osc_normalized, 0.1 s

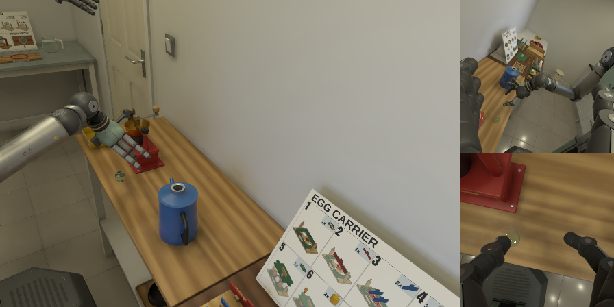R 464 -138 158, 48 8 -88, 21 -98 3, 62, tips 0 -41 145, 23 102 129, 0 39 147, -23 103 129. L 476 224 590, 1 -99 -12, -90 -6 43, 126, tips 0 76 145, 23 -74 147, 0 -74 147, -23 -74 147. Base. Camera 129 -1066 773, 56 64 -54, 78 -62 7

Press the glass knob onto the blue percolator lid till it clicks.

[-0.011, 0.098, -0.098, 0.003, 0.000, 0.079, 0.00, 0.000, 0.000, 0.000, 0.000, 0.000, 0.000, 0.000, 0.000, 0.000, 0.000, 0.000, 0.000, 0.000, 0.000, 0.000, 0.000, 0.000, 0.000, -1.00, 0.000, 0.000, 0.000, 0.000, 0.000, 0.000, 0.000, 0.000, 0.000, 0.000, 0.000, 0.000, 0.000, 0.000, 0.000]
